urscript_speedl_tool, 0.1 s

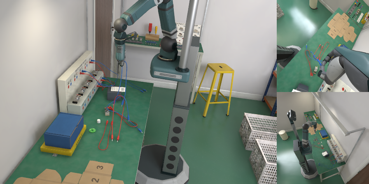R -45 575 1450, 15 78 60, -16 62 -77, 0, tips 17 39 107, 19 52 109, 7 45 63. Base. Camera 1824, 4 47 88, 100 -8 0

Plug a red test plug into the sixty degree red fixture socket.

speedl(in_tool([0.000, 0.000, 0.000, 0.00, 0.00, 0.00]), a=5)
rq_move(255)
set_thumb([0.000, 0.000, 0.000])
set_index([0.000, 0.000, 0.000])
set_middle([0.000, 0.000, 0.000])
set_base([0.000, 0.000, 0.00])
